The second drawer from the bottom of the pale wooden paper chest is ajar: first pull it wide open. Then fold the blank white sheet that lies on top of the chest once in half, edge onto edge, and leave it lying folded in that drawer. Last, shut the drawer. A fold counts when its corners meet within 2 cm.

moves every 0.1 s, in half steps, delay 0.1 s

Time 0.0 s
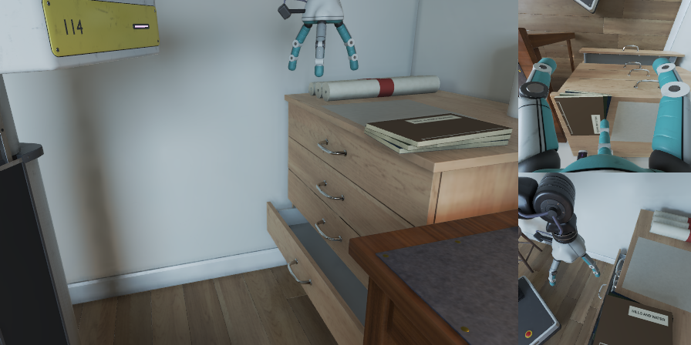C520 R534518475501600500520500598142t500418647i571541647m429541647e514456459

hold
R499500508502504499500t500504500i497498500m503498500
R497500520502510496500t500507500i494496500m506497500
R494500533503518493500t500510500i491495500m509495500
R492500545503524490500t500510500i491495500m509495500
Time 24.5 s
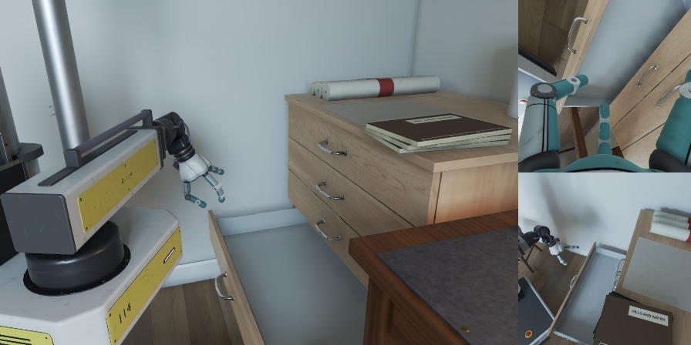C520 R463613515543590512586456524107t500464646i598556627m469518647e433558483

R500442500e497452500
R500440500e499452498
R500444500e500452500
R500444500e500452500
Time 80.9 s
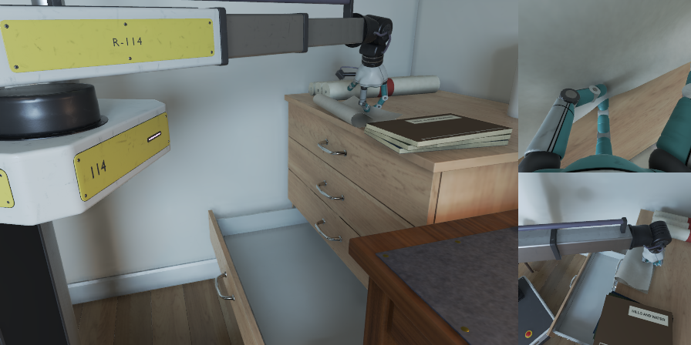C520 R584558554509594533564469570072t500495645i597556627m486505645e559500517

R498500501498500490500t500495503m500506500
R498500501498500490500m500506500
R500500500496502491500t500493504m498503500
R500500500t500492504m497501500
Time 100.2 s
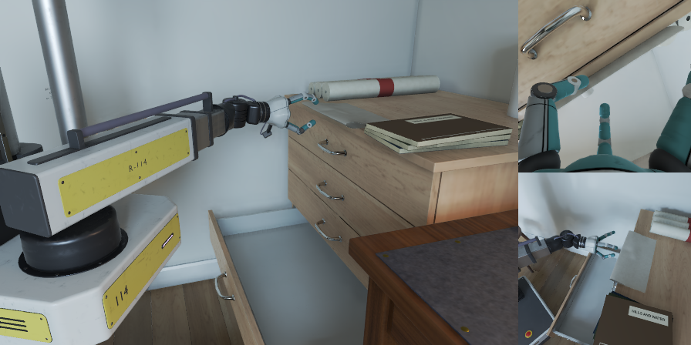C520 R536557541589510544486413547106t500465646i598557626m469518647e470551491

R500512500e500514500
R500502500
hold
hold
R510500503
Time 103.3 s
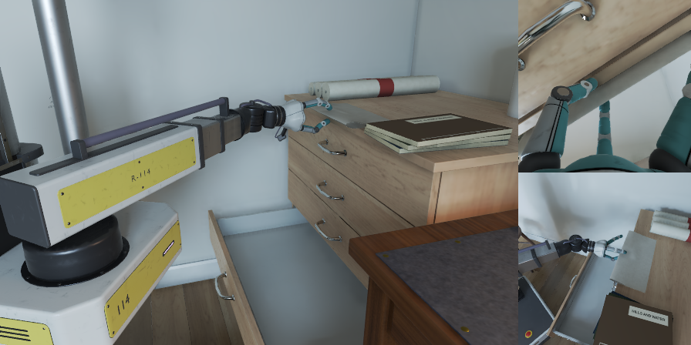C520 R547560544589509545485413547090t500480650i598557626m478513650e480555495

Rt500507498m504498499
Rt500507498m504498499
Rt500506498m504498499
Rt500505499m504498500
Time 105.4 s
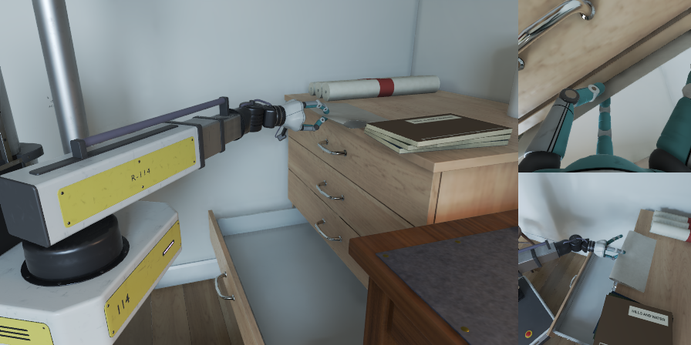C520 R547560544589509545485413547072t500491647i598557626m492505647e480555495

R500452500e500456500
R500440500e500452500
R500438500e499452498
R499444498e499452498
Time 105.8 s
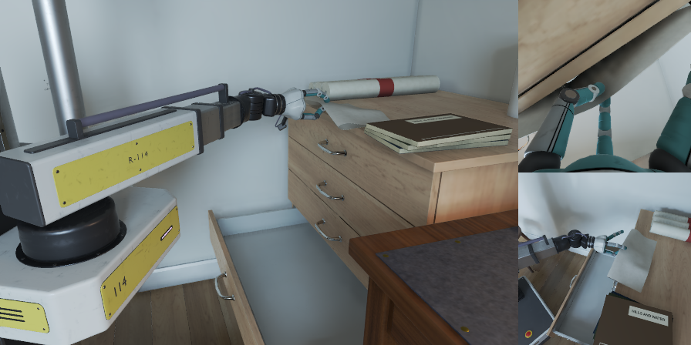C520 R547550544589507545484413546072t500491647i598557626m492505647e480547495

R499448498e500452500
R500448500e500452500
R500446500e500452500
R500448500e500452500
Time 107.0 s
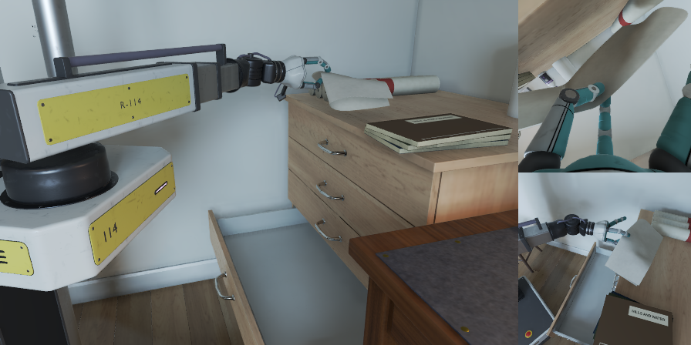C520 R547529544589509545485413547072t500491647i598557626m492505647e480524495

hold
hold
hold
hold
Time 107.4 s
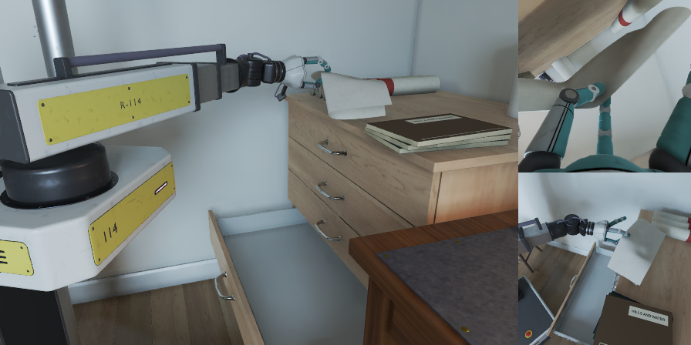C520 R547529545589508545485413547072t500491647i598557626m492505647e480524495

hold
hold
hold
hold
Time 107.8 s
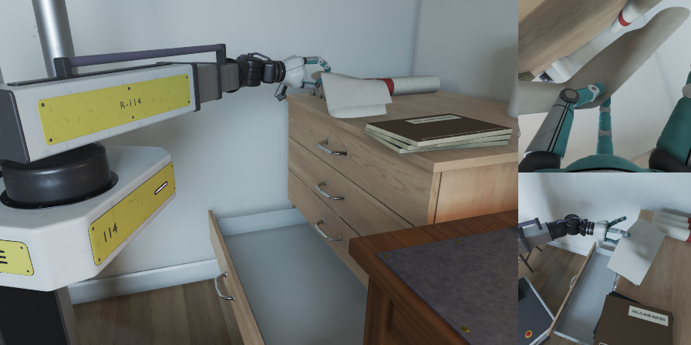C520 R547529545589508545485413547072t500491647i598557626m492505647e480524495

hold
hold
hold
hold
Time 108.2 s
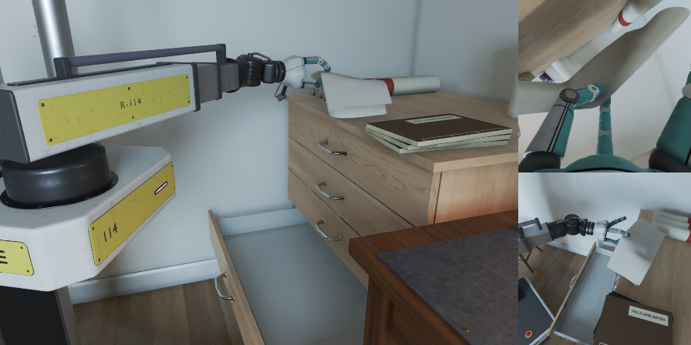C520 R547529545589508545485413547072t500491647i598557626m492505647e480524495

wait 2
R484500494
R468502489500500503500
R447502483
R437504480500500503500
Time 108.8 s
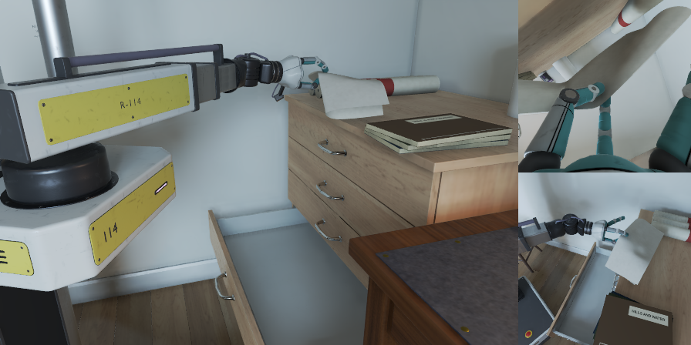C520 R545529544589508545485413547072t500491647i598557626m492505647e477524494

R426504478500500503500
R423506478500500503500
R423506478498500504500
R423510478497500507500
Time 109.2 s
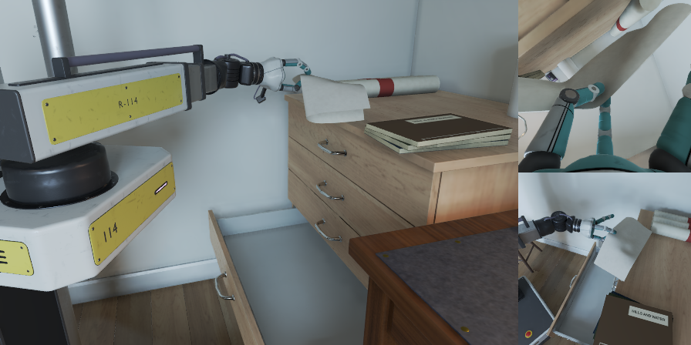C520 R530530539589510545487413547072t500491647i598557626m492505647e465524489

R428522477496500512500
R432534479495500518500
R439548482494500523500
R445554485494500526500
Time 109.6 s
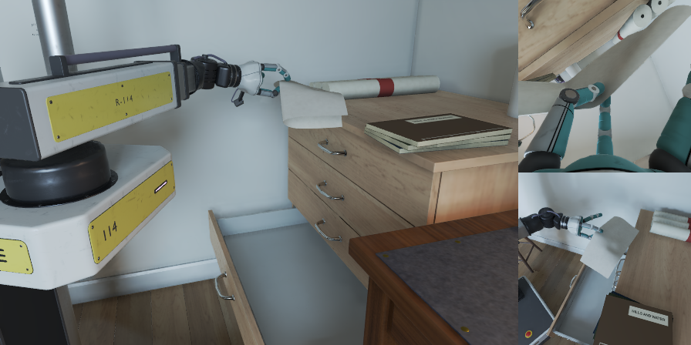C520 R515535535588518544493413549072t500491647i598557626m492505647e453523484

R462558488492500527500
R475560493492498530500
R488560494492498530500
R492556496492498530500
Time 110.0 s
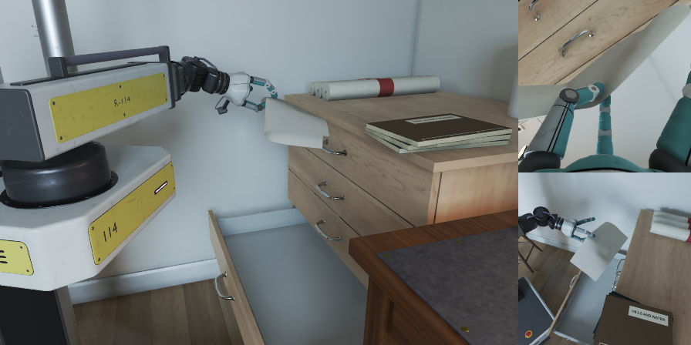C520 R506546532583536543509416553072t500491647i598557626m492505647e448524482

R495556496490498531500
R496554498491498533500
R499552498491498533500
R502550499492498530500
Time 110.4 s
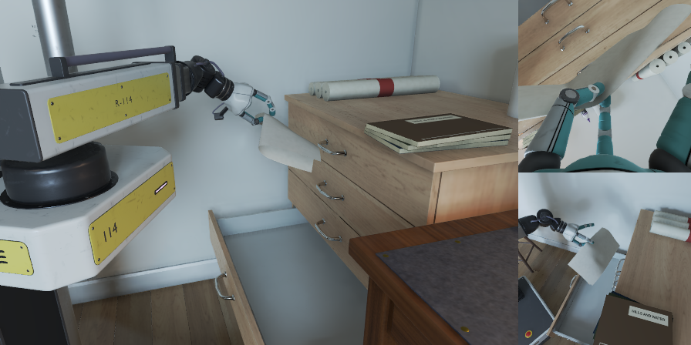C520 R505558532572555541526423558072t500491647i598557626m492505647e452524482

R508548501492498530500
R517546503492500530500
R522542504490500531500
R523538506490500531500
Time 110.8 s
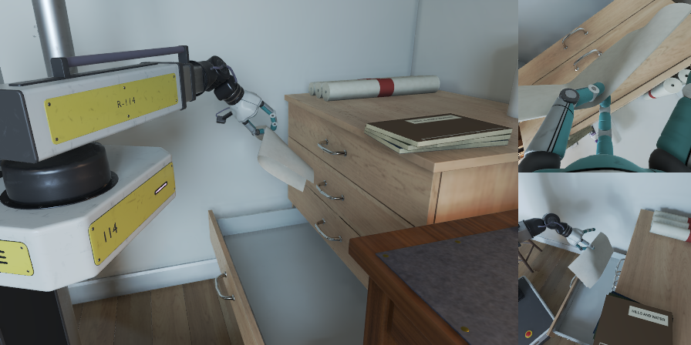C520 R506568532558571539541433562072t500491647i598557626m492505647e460524485

R522532504492500527500
R518526505494500523500
R514520502495500518500
R511512502496500512500
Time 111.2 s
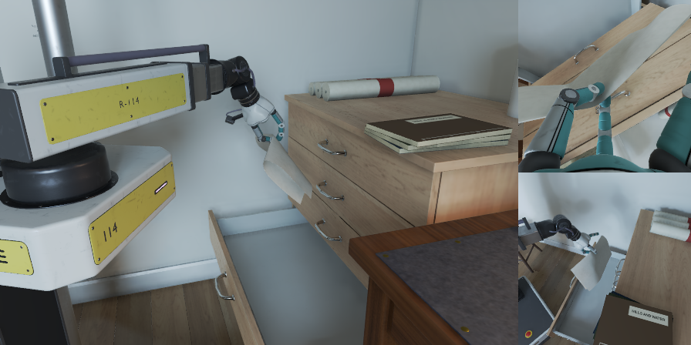C520 R510575533543583534552446566072t500491647i598557626m492505647e472524489

R504506499497500507500
hold
R500500500
hold
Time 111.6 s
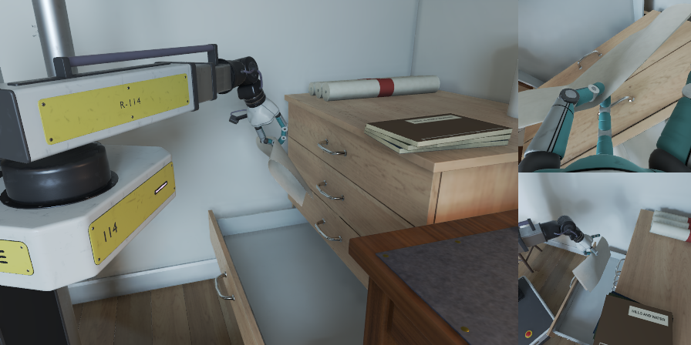C520 R511577533538586533555450567072t500491647i598557626m492505647e475524491

hold
hold
hold
hold
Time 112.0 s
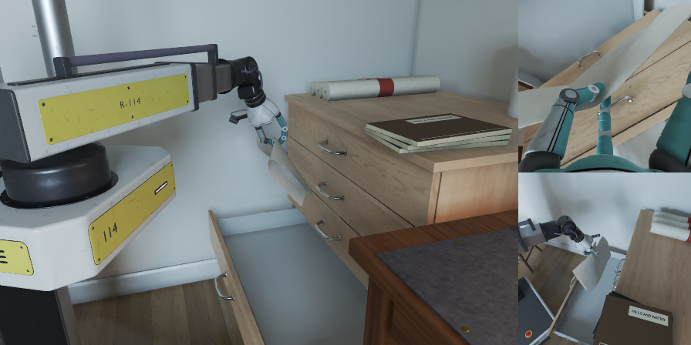C520 R511577533538586533555450567072t500491647i598557626m492505647e476524491

hold
hold
hold
hold
R500504500
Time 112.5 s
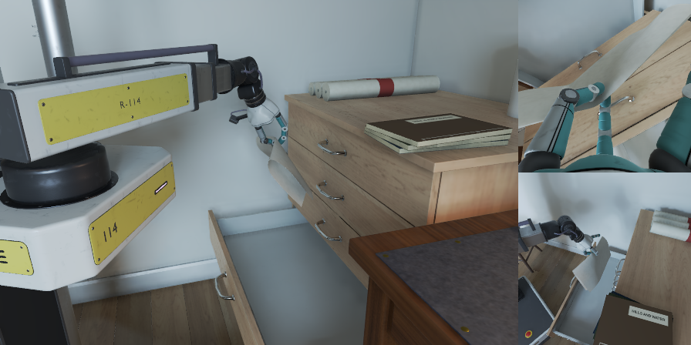C520 R511577533538586533555450567072t500491647i598557626m492505647e476524491

R500510500e500510500
R500520500e500520500
R500528500e500528500
R500536500e500536500
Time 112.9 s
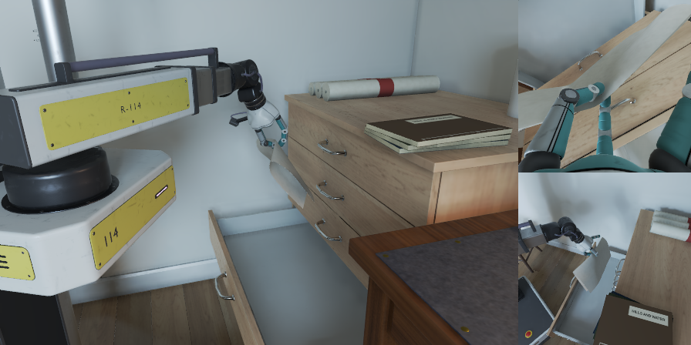C520 R511580533538586533555450567072t500491647i598557626m492505647e476526491

R500544500e500542500
R499550498e501546502
R499558498e505548504
R500560500e506548505
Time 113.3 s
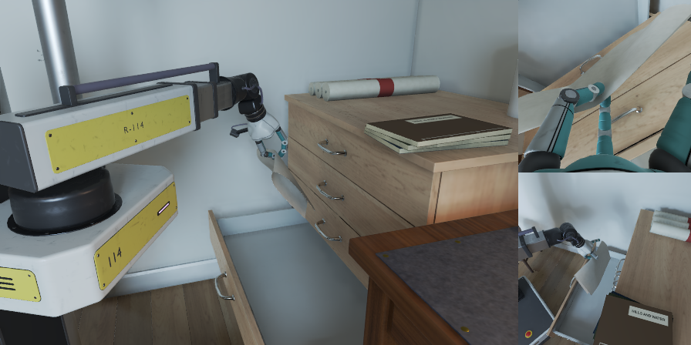C520 R511589533538587533556450567072t500491647i598557626m492505647e476534491

R501558502e505548504
R500558500e502548503
R500556497e500548500
R502558499e501548502
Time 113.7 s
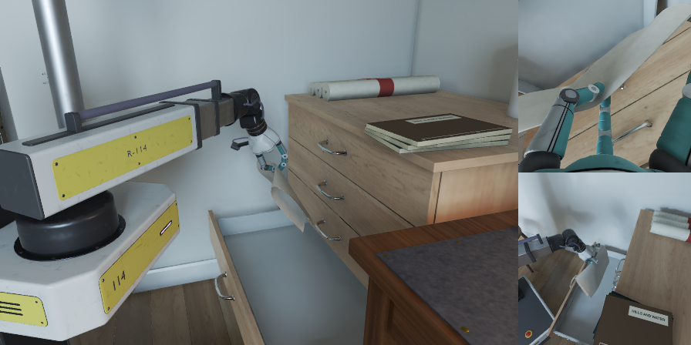C520 R511599533537587532556452567072t500491647i598557626m492505647e476544491

R500556500e501548502
R500556500e501548502
R500556500e501548502
R500558500e502548503
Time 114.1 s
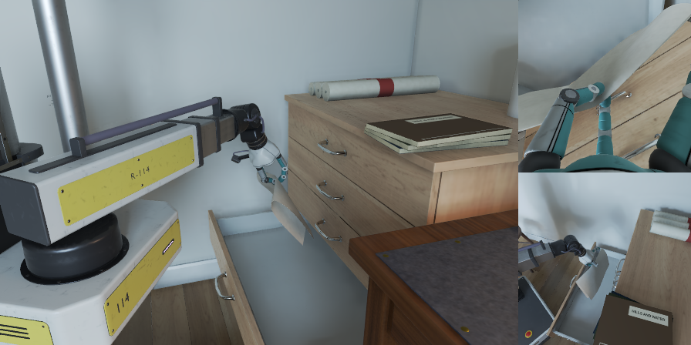C520 R511609533537587532556452567072t500491647i598557626m492505647e476554491

R500558500e502548503
R500554500e500548500
R500554500e500548500
R500556500e501548502
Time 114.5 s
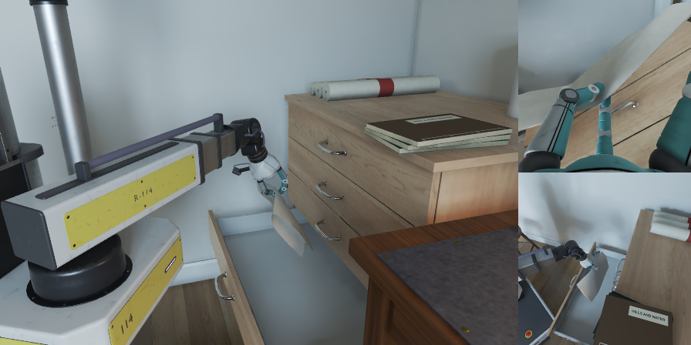C520 R511619533537587532556451567072t500491647i598557626m492505647e476564491

R500556500e501548502
R500556500e501548502
R500556500e501548502
R500556500e501548502
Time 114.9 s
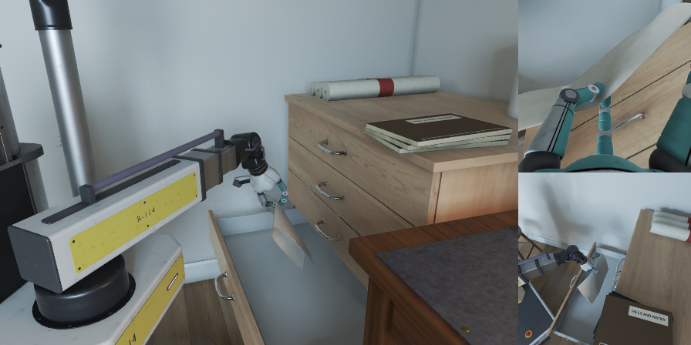C520 R511629533537587532556452567072t500491647i598557626m492505647e476574491

R500558500e501548502
R500556500e500548500
R500556500e500548500
R500554500e500548500
